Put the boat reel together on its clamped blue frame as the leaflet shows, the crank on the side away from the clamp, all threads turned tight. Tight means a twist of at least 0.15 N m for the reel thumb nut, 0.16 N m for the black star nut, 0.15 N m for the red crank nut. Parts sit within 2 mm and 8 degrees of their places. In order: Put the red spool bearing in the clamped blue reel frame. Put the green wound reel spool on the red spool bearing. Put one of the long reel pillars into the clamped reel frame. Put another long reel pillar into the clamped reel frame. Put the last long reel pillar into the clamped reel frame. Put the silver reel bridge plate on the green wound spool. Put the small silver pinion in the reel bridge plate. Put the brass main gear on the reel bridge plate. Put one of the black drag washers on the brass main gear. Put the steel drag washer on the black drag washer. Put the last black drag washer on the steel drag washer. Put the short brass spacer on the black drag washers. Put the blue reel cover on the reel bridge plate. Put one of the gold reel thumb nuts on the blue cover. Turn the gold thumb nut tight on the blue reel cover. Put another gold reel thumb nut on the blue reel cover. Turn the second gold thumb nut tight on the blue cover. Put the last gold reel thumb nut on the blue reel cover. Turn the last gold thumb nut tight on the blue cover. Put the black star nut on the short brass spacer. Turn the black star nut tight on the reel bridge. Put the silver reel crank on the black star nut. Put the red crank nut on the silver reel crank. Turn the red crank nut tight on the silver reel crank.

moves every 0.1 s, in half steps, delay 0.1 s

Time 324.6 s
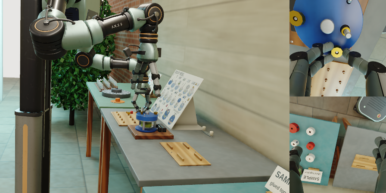C510 R504542527503600500453501588126t500425646i512574647m488574647e432506498 L500598704500600500409500458014t500516646i512485647m488486646e421533711

Lt500495498i500504498m500503499
L497500500500500500500t500486494i500511496m500509496
Lt500477490i500518493m500514493
Lt500476488i500519492m500516492
L498498501500520500500m500515493
L498498501500558500500t500479489i500519492
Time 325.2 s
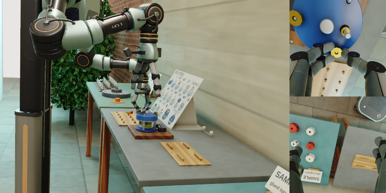C510 R504542527503600500453501588126t500425646i512574647m488574647e432506498 L500598703500600500409500458009t500514645i512486646m488489646e421533711

L500498503500588500500
L500498503500596500500
L498498501500596500500
L498498501500596500500
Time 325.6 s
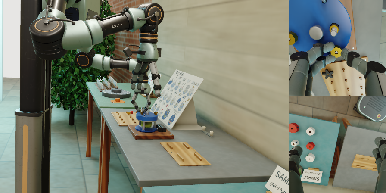C510 R504542527503600500453501588126t500425646i512574647m488574647e432506498 L500598704500600500401500510009t500513645i512486646m488490645e421533711

L498498501500578500500
L497498500500542500500t500481491i500517493m500512495
L497498500t500485494i500514495m500509497
hold
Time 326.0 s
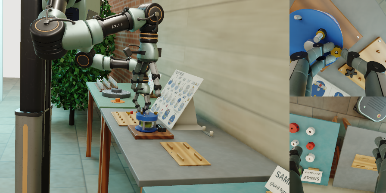C510 R504542527503600500453501588126t500425646i512574647m488574647e432506498 L500598704500600500418500558009t500513645i512486646m488489645e421533711

Lt500483492i500516494m500511495
Lt500491496i500508497m500506497
Lt500500499i500501500m500501500
Lt500502500i500499500m500499500
Lt500502500i500497500m500497500
Lt500502500i500497500
hold
Li500498500m500498500
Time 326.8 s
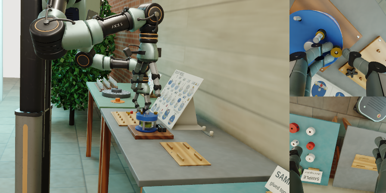C510 R504542527503600500453501588126t500425646i512574647m488574647e432506497 L500598704500600500419500558016t500517645i512483647m488486646e421533711

hold
L497498500500480500500
L497498500500442500500i500499500
L499498498500414500500
L499500498500404500500i500501500
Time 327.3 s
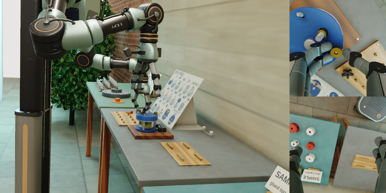C510 R504542527503600500453501588126t500425646i512574647m488574647e432506498 L500598704500600500410500543018t500518645i512482647m488484646e421533711

L500500500500402500500i500501500
L498498501502400499500m500499500
L498498501502422499500t500496500i500505500m500504500
L497498500499460498500
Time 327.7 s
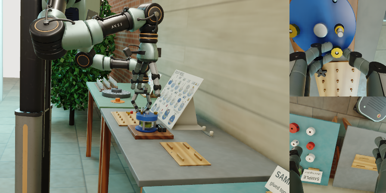C510 R504542527503600500453501588126t500425646i512574647m488574647e432506498 L500598704500600500403500475017t500518645i512482646m488484646e421533711

Lt500495500i500505500
L498500501500500500500t500499500i500501500m500499500
Lt500491496i500507497m500506497
Lt500483492i500513494m500513495
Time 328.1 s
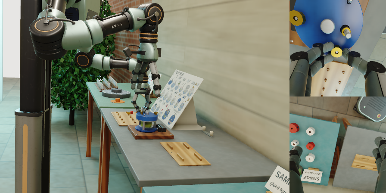C510 R504542527503600500453501588126t500425646i512574647m488574647e432506498 L500598703500600500409500458013t500516646i512485647m488486647e421533711

Lt500477488i500518492m500518492
Lm500516493
L498498501500522500500
L498498501500558500500
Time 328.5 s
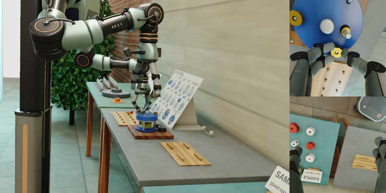C510 R504542527503600500453501588126t500425646i512574647m488574647e432506498 L500598703500600500409500459009t500514645i512486646m488489645e421533711

L498498501500586500500
L498498501499596498500
L498498501500598500500
L498498501500600500500
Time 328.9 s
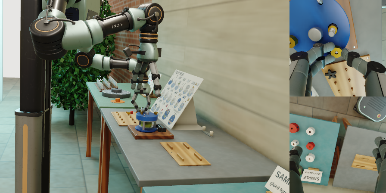C510 R504542527503600500453501588126t500425646i512574647m488574647e432506498 L500598704500600500402500518009t500514645i512486646m488488645e421533711

L498498501500578500500
L498498501500540500500
hold
hold
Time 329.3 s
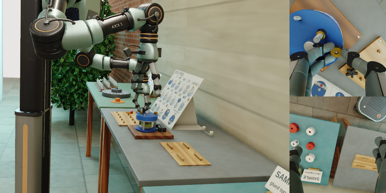C510 R504542527503600500453501588126t500425646i512574647m488574647e432506498 L500598704500600500419500558009t500514645i512486646m488488645e421533712

Lt500484493i500513495m500511496
Lt500494498i500505499m500504499
Lt500501500i500499500m500499500
Lt500502500i500498500m500498500
Lt500502499i500497499m500498499
hold
Li500499500
hold
L497498500500494500500
L497498500500462500500
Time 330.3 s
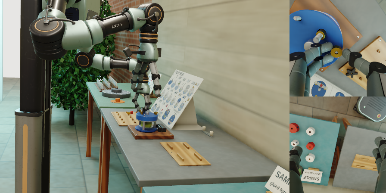C510 R504542527503600500453501588126t500425646i512574647m488574647e432506498 L500598704500600500419500558016t500517644i512483646m488485645e421533711

L497498500500426500500
L497498500500406500500
L499498498500402500500
L499498498500402500500
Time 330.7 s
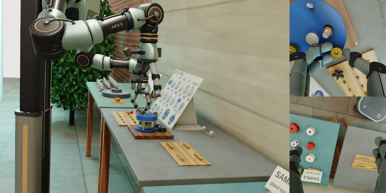C510 R504542527503600500453501588126t500425646i512574647m488574647e432506498 L500598704500600500402500519016t500517644i512483646m488485645e421533711

L499500498500408500500t500499501i500503500m500501501
L498500501499440498500t500498501i500504500m500502501
L498498501t500497501i500504500
L498498501500496500500t500502500i500499500m500504500
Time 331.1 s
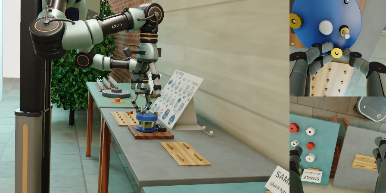C510 R504542527503600500453501588126t500425646i512574647m488574647e432506498 L500598703500600500408500460015t500517645i512485646m488485646e421533711

Li500499500m500504500
Lt500495498i500503499m500502499
Lt500486496i500510497m500508497
Lt500485495i500511496m500509496
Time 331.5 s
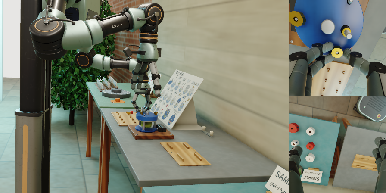C510 R504542527503600500453501588126t500425646i512574647m488574647e432506498 L500598703500600500409500458015t500518645i512484647m488487647e421533711

L498498501502506499500t500488496i500509497m500508497
L498498501502538499500t500487494i500511496m500510496
L497498503500574500500t500484493i500512495m500511495
L498498504500596500500
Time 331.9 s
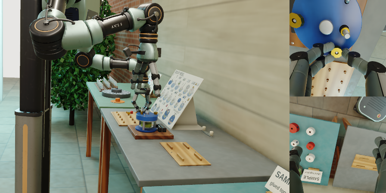C510 R504542527503600500453501588126t500425646i512574647m488574647e432506498 L500598703500600500405500468011t500515645i512486646m488488646e421534711

L498498504500600500500
L500498503500598500500i500513495
L498498501500592500500
L498498501500560500500
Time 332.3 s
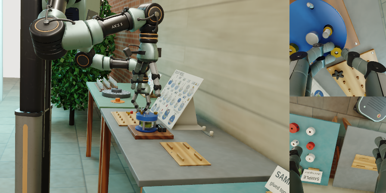C510 R504542527503600500453501588126t500425646i512574647m488574647e432506498 L500598704500600500406500535010t500514645i512486646m488489645e421533711

Lt500483492i500515494m500510496
Lt500481491i500517493m500512495
Lt500479489i500519492m500513494
Lt500484492i500514494m500510496
Lt500495498i500505499m500503499
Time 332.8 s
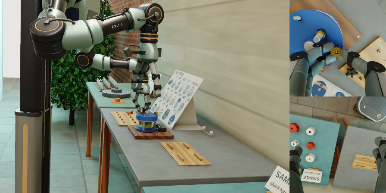C510 R504542527503600500453501588126t500425646i512574647m488574647e432506497 L500598704500600500418500558011t500515645i512485647m488489646e421533711

Lt500501500i500499500m500499500
Lt500503500i500498500m500498500
Lt500503500i500497500m500497500
Lt500503500i500497500m500496500
Li500497500
Li500497500
L497498500500492500500i500499500
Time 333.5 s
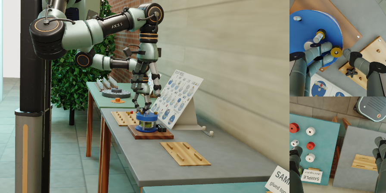C510 R504542527503600500453501588126t500425646i512574647m488574647e432506497 L500598704500600500419500558018t500518645i512481647m488485646e421533711

L497498500500452500500m500499499
L497498500500408500500i500501500
L499500498500386500500m500500499
L499500498499378498500t500501500m500499500
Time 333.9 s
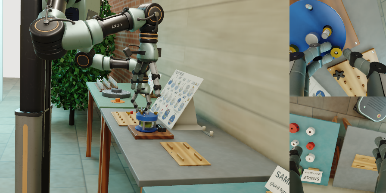C510 R504542527503600500453501588126t500425646i512574647m488574647e432506498 L500598704500600500402500519019t500518645i512481647m488484645e421533711

L500498500499376498500m500498501
L498498501500386500500t500497500i500504500m500501501
L500498500500426500500t500496500m500502501
L500500500500472500500i500505500m500503501
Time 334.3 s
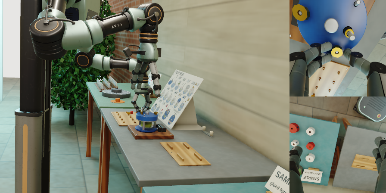C510 R504542527503600500453501588126t500425646i512574647m488574647e432506498 L500598703500600500419500441018t500518645i512483646m488483646e421533711

L498498501i500505500m500503500
Lt500501500i500505500m500504500
L498500501500500500500i500500499m500504500
Li500499499m500501500
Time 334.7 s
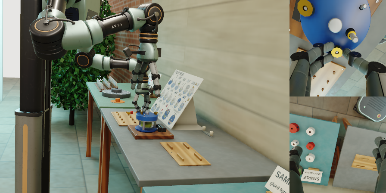C510 R504542527503600500453501588126t500425646i512574647m488574647e432506498 L500598703500600500423500437014t500517646i512486647m488486646e421533711

Lt500490496i500507497m500504498
L497498500t500482493i500514496m500510496
Li500514495m500511495
L498498501500502500500
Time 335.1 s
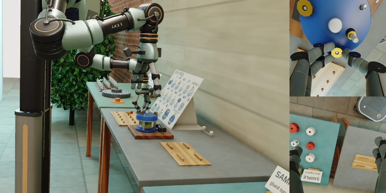C510 R504542527503600500453501588126t500425646i512574647m488574647e432506498 L500598703500600500423500436010t500515645i512487646m488488646e421533711

L498498501500516500500i500513495
L498498501500530500500
L498498501500540500500
L498498501500540500500t500484493i500514494
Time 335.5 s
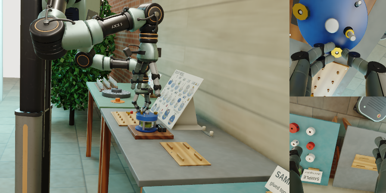C510 R504542527503600500453501588126t500425646i512574647m488574647e432506498 L500598703500600500415500448010t500515645i512487646m488488645e421533711

L498498501500540500500t500482491i500516493m500512495
L498498501500540500500t500480490i500518492m500513494
L498498501500540500500t500479490m500514494
L498498501500540500500
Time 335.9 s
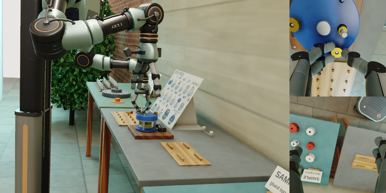C510 R504542527503600500453501588126t500425646i512574647m488574647e432506498 L500598704500600500403500474009t500514645i512487646m488489645e421533711

L498498501500540500500
L498498501500538500500
L497498500500526500500
hold
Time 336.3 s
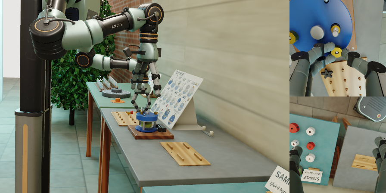C510 R504542527503600500453501588126t500425646i512574647m488574647e432506498 L500598704500600500400500501009t500514645i512487646m488489645e421533711

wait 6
Lt500489495i500510496m500507497
Lt500501500i500501500m500501500
Lt500502500i500499500m500499500
Lt500503500i500497500m500498500
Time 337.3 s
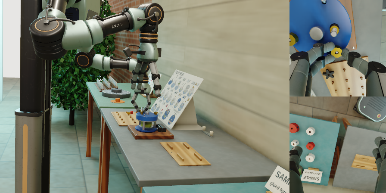C510 R504542527503600500453501588126t500425646i512574647m488574647e432506497 L500598704500600500400500503012t500516645i512486647m488488646e421533711

hold
hold
L497498500500480500500t500499500m500499500
L499498498500442500500t500499500m500500499
L499498498499412498500m500500499
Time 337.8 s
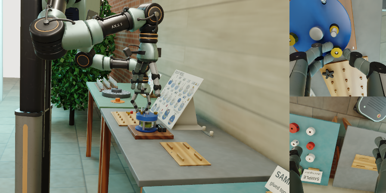C510 R504542527503600500453501588126t500425646i512574647m488574647e432506497 L500598704500600500400500499016t500518645i512484647m488485646e421533711

L499500498500402500500
L497500500500404500500
L500498500500402500500
L498498501502422499500t500497501i500504500m500497501
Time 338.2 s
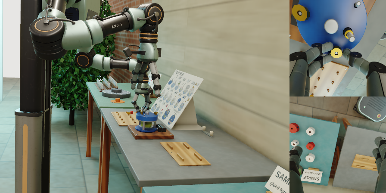C510 R504542527503600500453501588126t500425646i512574647m488574647e432506498 L500598703500600500421500438016t500517645i512484646m488485645e421534711

L498498501500460500500
Lt500501500i500505500
L498500501500500500500t500495497i500505498m500504499
Lt500487494i500510496m500510497
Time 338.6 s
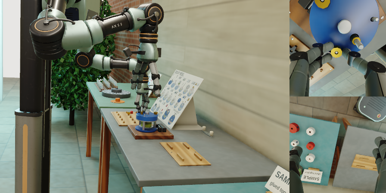C510 R504542527503600500453501588126t500425646i512574647m488574647e432506498 L500598703500600500448500415016t500516646i512485647m488482646e421534711

Lt500484493i500511495m500512496
L498498501500522500500t500484494i500512495m500510497
L497498503500558500500i500512495
L497498503500586500500
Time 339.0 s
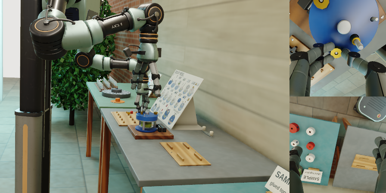C510 R504542527503600500453501588126t500425646i512574647m488574647e432506498 L500598703500600500443500418010t500514644i512486646m488487645e421534710

L498498504499596498500m500508497
L498498501499600498500t500485493i500514494
L500498500500598500500t500483492i500517493m500508497
L500498500500576500500t500481490i500519492m500509496
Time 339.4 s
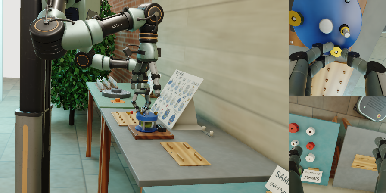C510 R503542527503600500453501588126t500425646i512574647m488574647e432506498 L500598704500600500405500469010t500514645i512485646m488489645e421533711

L499498498500540500500t500480490i500520492m500510496
L499498498500514500500
Li500521491
hold
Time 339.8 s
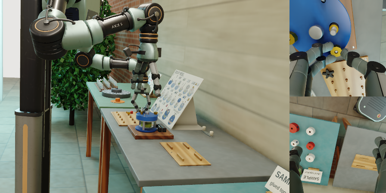C510 R504542527503600500453501588126t500425646i512574647m488574647e432506498 L500598704500600500400500503009t500513645i512484647m488490644e421533711

Lt500489495i500511496m500503498
Lt500501500i500501500m500499500
Lt500502500i500499500m500498500
Lt500503500i500497500m500497500
Lt500503500i500497500m500496500
Li500497500
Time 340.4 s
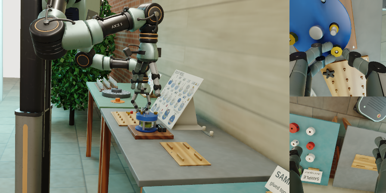C510 R504542527503600500453501588126t500425646i512574647m488574647e432506498 L500598704500600500400500504014t500516645i512483647m488489645e421533711

hold
Li500498500m500499500
L497498500500474500500i500499500
L499498498500428500500
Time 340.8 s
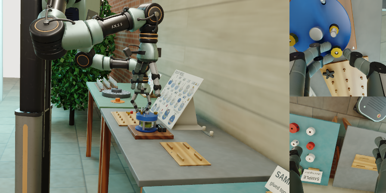C510 R504542527503600500453501588126t500425646i512574647m488574647e432506498 L500598704500600500400500503018t500518645i512480647m488485645e421533711

L499500498500394500500i500501500
L499500498500382500500
L497498500500406500500t500496501i500505500m500496502
L498498501500450500500i500505500
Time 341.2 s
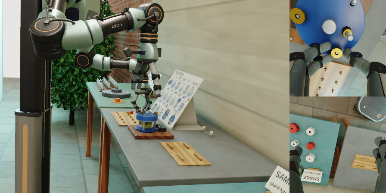C510 R504542527503600500453501588126t500425646i512574647m488574647e432506498 L500598703500600500418500443019t500518645i512481647m488484645e421534711

Lt500496500i500505500
Lt500494500i500505500
Lt500498499i500501500m500501500
Lt500491496i500506497m500506498
Lt500484492i500513495m500513496
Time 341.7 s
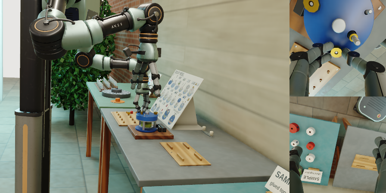C510 R504542527503600500453501588126t500425646i512574647m488574647e432506498 L500598703499600500433500426015t500515646i512485647m488481647e421534711

Lt500477488i500518492m500517493
L498498501502510499500
L498498501502524499500t500477488i500518492m500513495
L500498503499536498500
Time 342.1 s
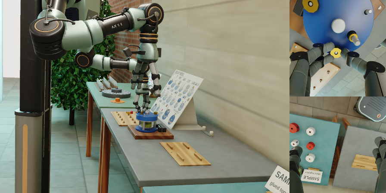C510 R504542527503600500453501588126t500425646i512574647m488574647e432506498 L500598703500600500431500428010t500513645i512486646m488487645e421534710

L498498504499540498500t500478489
L498498504500540500500
L498498504500542500500
L500498503500542500500
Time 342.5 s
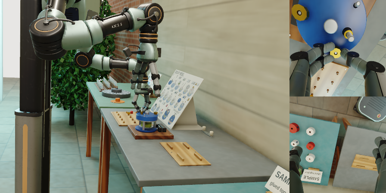C510 R504542527503600500453501588126t500425646i512574647m488574647e432506498 L500598703500600500415500448009t500513645i512487646m488487645e421533711

L500498503500542500500
L500498500500542500500m500509496
L500498500500542500500
L502498499500532500500
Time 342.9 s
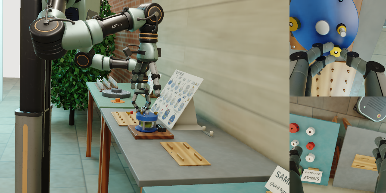C510 R504542527503600500453501588126t500425646i512574647m488574647e432506498 L500598704500600500403500475008t500512645i512485646m488490644e421533711

L500498497500518500500i500521491m500507497
hold
hold
Lt500483492i500516494m500505498
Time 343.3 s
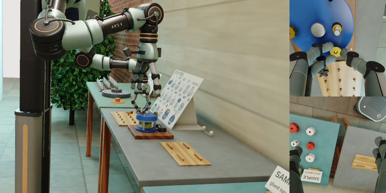C510 R504542527503600500453501588126t500425646i512574647m488574647e432506498 L500598704500600500401500489009t500513645i512484646m488490644e421533711

Lt500494497i500506498m500502499
Lt500501500i500499500m500499500
Lt500502500i500498500m500498500
Lt500503500i500497500m500496500
Lt500503500i500496500m500495500
Lm500495500
Lm500497500
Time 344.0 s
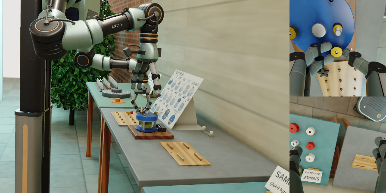C510 R504542527503600500453501588126t500425646i512574647m488574647e432506498 L500598704500600500401500489016t500517645i512481646m488486644e421533711

L497498500500494500500i500501500m500498500
L497498500500460500500
L498498501500422500500
L500500500499404498500m500501500
